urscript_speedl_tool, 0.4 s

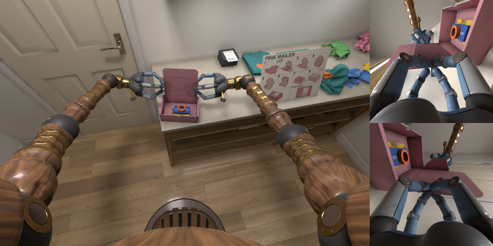R 60 711 677, -98 17 2, -10 -69 71, 8, tips 0 -16 172, 11 -5 170, -1 12 169, -12 0 170. L -129 709 681, 99 17 1, -11 68 -72, 21, tips 0 21 173, 17 0 169, -1 -20 172, -18 0 171. Base. Head 0 58. Camera 1679, 0 85 53, 100 0 0

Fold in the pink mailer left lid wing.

speedl(in_tool([0.000, 0.000, 0.000, 0.00, 0.00, 0.00]), a=5) # right
rq_move(255) # right
set_thumb([-0.001, 0.004, -0.003]) # right
set_index([0.006, 0.001, 0.006]) # right
set_middle([0.000, 0.002, 0.004]) # right
set_ring([0.001, 0.001, -0.003]) # right
speedl(in_tool([0.006, -0.003, 0.034, 0.00, 0.00, 0.00]), a=5) # left
rq_move(255) # left
set_thumb([0.000, -0.011, -0.005]) # left
set_index([-0.011, 0.000, -0.004]) # left
set_middle([0.000, 0.014, -0.007]) # left
set_ring([0.011, 0.000, -0.004]) # left
set_base([0.000, 0.000, 0.000])
set_head([0.00, 0.00])
